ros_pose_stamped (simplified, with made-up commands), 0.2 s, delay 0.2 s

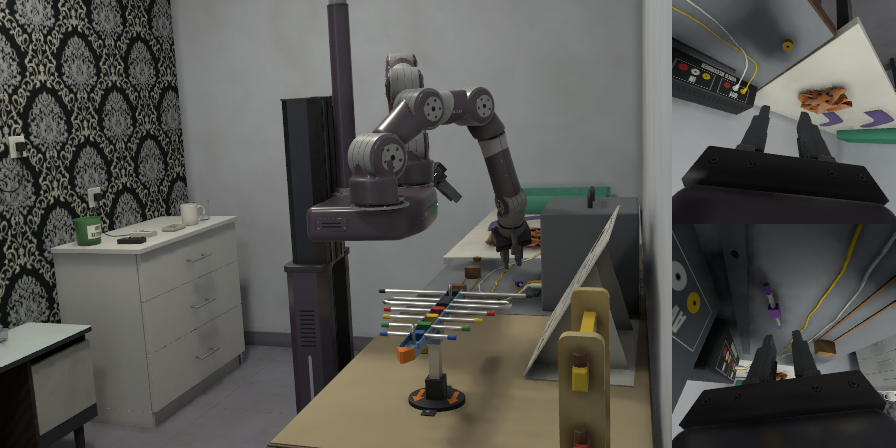R 320 254 72, -4 56 -83, -94 -31 -17, 25. L 131 570 213, 63 31 -71, -45 89 0, 40. Base. Camera 437 -1891 535, -27 95 -16, 96 26 -6
right_pose: {position: {x: 0.3198, y: 0.2542, z: 0.0718}, orientation: {x: -0.788, y: 0.540, z: 0.183, w: 0.232}}
right_gripper: {position: 0.0249}
left_pose: {position: {x: 0.1309, y: 0.5703, z: 0.2126}, orientation: {x: -0.215, y: 0.900, z: 0.085, w: 0.368}}
left_gripper: {position: 0.0399}
base: {forward: 0.0000, left: 0.0000, turn_left: 0.000}

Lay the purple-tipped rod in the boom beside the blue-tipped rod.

right_pose: {position: {x: 0.3209, y: 0.2576, z: 0.0681}, orientation: {x: -0.788, y: 0.540, z: 0.183, w: 0.234}}
left_pose: {position: {x: 0.1309, y: 0.5701, z: 0.2127}, orientation: {x: -0.215, y: 0.900, z: 0.085, w: 0.369}}
